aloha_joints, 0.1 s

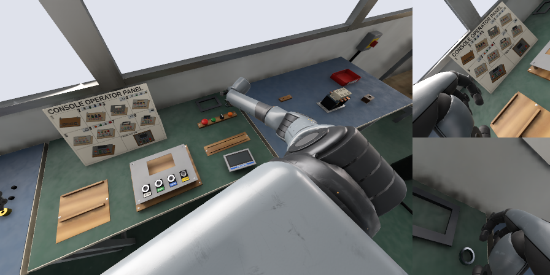R joints 20 48 -27 62 27 -41 47, 618 -539 47, 1 -1 -100, 86 -50 1, 23, tips 17 19 108, 26 74 109, 6 44 75, -13 41 66. L joints 49 129 -72 138 108 -21 -9, 420 393 291, 0 0 -100, -91 42 0, 19, tips 18 -21 108, 26 -70 109, 6 -44 75, -13 -40 67. Torso joints 824. Base. Head -33 57. Camera 109 -38 715, 45 -29 -84, -54 -84 0
[0.862, 2.258, -1.264, 2.403, 1.892, -0.374, -0.158, 0.20, 0.018, -0.021, 0.108, 0.026, -0.070, 0.109, 0.006, -0.044, 0.075, -0.013, -0.040, 0.067, 0.350, 0.833, -0.465, 1.074, 0.475, -0.721, 0.816, 0.24, 0.017, 0.019, 0.108, 0.026, 0.074, 0.109, 0.006, 0.044, 0.075, -0.013, 0.041, 0.066, 0.824, 0.000, 0.000, 0.000, -0.570, 1.000]

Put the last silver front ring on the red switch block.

[0.863, 2.260, -1.264, 2.404, 1.894, -0.375, -0.160, 0.20, 0.018, -0.022, 0.108, 0.026, -0.070, 0.109, 0.006, -0.044, 0.074, -0.013, -0.040, 0.067, 0.367, 0.826, -0.470, 1.040, 0.469, -0.710, 0.810, 0.25, 0.017, 0.019, 0.108, 0.026, 0.074, 0.109, 0.006, 0.043, 0.075, -0.013, 0.041, 0.066, 0.824, 0.000, 0.000, 0.000, -0.569, 1.000]
